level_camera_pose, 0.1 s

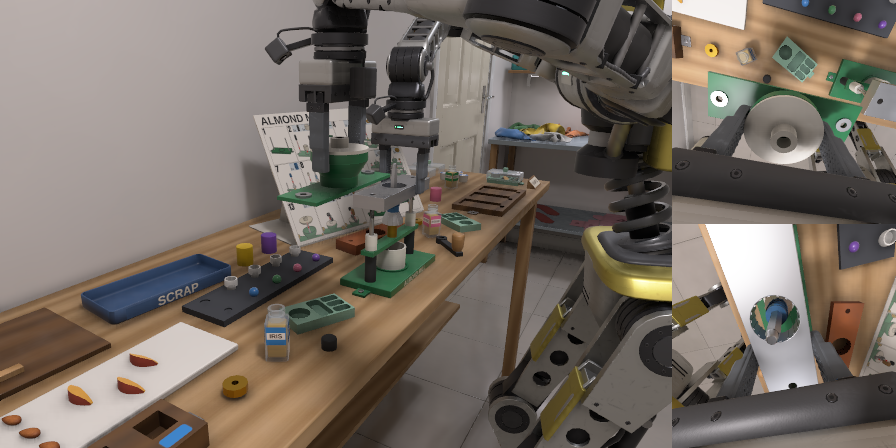R 123 211 890, 0 100 -1, -85 1 53, 58. L 5 117 646, 0 100 0, 53 0 85, 76. Base. Camera 1193, 0 31 95, 100 0 0
R531553473500600499415501553058 L501529411500600500553500585076 B500500500

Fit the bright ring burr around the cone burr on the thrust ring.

R531553472500600499415500553048 L501529411500600500553500585066
